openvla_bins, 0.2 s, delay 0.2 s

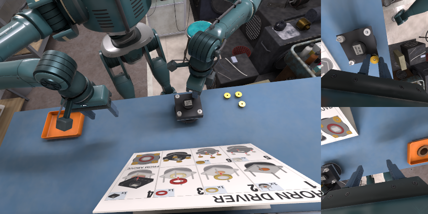R -179 22 491, 12 45 88, -99 11 8, 68. L 133 -56 569, 13 44 89, 40 -84 36, 24. Base. Camera 587, -13 -44 -89

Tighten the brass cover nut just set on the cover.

128 128 128 128 128 128 157 128 128 128 131 139 149 30 128 128 128
